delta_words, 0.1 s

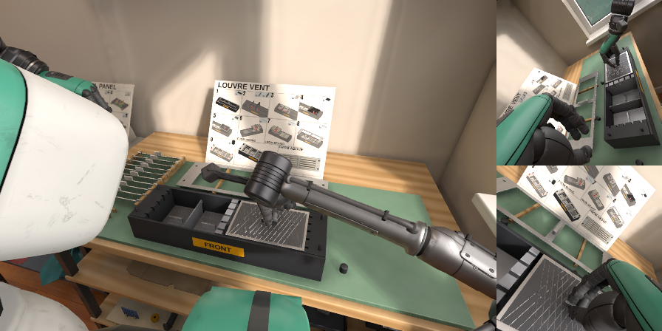R 41 402 430, -1 100 7, 30 -7 95, 0, tips 14 40 125, 24 54 126, 6 55 125, -10 43 56, -22 42 51. L -347 233 542, 20 98 2, -97 20 -13, 14, tips 15 -32 124, 24 -61 126, 7 -61 125, -10 -40 66, -21 -39 59. Base. Camera 499, -1 52 85, 100 1 0

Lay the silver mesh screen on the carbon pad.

R down 12 tipaway 0t502516494i498491496m500494497r500500500l500500500 L right 0 open 1t500500500i500500500m500500500r500499499l500500500
